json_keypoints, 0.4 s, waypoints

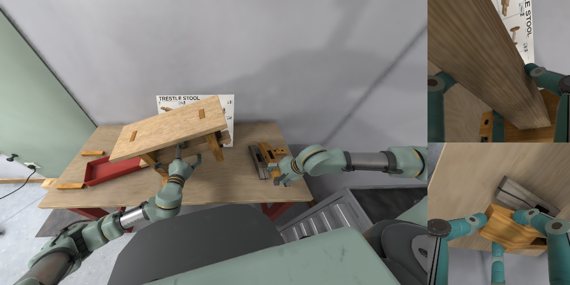R 363 -377 95, 37 -3 -93, 93 -8 37, 42, tips 0 -26 144, 27 14 146, -27 14 146. L 512 8 172, 93 -33 -15, 23 22 95, 69, tips 0 45 146, 36 -21 146, -36 -21 146. Base. Camera 104 -19 668, 65 -14 -75, -22 -98 0
{"right": {"points": [319.0, -373.3, 206.3, 334.6, -374.4, 83.4, 391.9, -379.5, 106.3], "thumb": [0.0, -26.3, 144.5], "index": [26.9, 14.4, 146.0], "middle": [-27.0, 13.8, 146.2]}, "left": {"points": [399.5, 47.2, 190.1, 521.8, 17.9, 214.5, 501.4, -1.5, 129.8], "thumb": [0.0, 45.3, 146.4], "index": [35.9, -20.7, 146.5], "middle": [-35.5, -20.9, 146.4]}, "base": [0.0, 0.0, 0.000]}

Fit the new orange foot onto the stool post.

{"right": {"points": [344.7, -273.1, 199.6, 367.9, -274.6, 79.5, 411.5, -278.3, 97.3], "thumb": [0.0, -17.9, 141.6], "index": [1.9, 8.4, 136.0], "middle": [-2.0, 8.8, 136.2]}, "left": {"points": [398.9, 47.6, 194.7, 519.5, 16.4, 211.0, 502.0, 0.9, 140.1], "thumb": [0.0, 9.1, 133.8], "index": [15.8, 17.0, 130.5], "middle": [-26.8, 15.9, 133.7]}, "base": [-0.1, -0.2, 0.000]}
